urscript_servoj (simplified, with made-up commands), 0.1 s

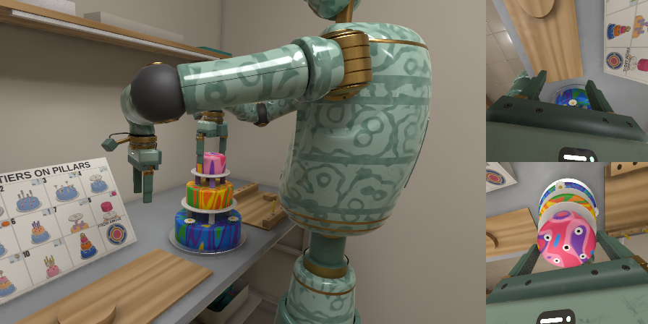R joints 63 27 -67 111 117 -134 140, 395 -97 1087, 1 1 -100, -27 -96 -2, 110. L joints 78 33 -91 89 107 -98 -44, 485 168 1031, 1 2 -100, 76 -65 0, 76. Torso joints 474. Base. Camera 53 824 1292, 24 -95 -21, -96 -26 6
right: servoj([1.0967, 0.4788, -1.1612, 1.9309, 2.0422, -2.3334, 2.4353])
right: rq_move(1)
left: servoj([1.3665, 0.5760, -1.5862, 1.5554, 1.8717, -1.7146, -0.7597])
left: rq_move(80)
set_torso([0.474])
set_base([0.000, 0.000, 0.0000])

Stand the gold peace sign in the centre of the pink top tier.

right: servoj([1.1610, 0.4879, -1.1787, 1.9407, 2.1073, -2.3346, 2.4628])
set_base([0.000, 0.000, 0.0002])
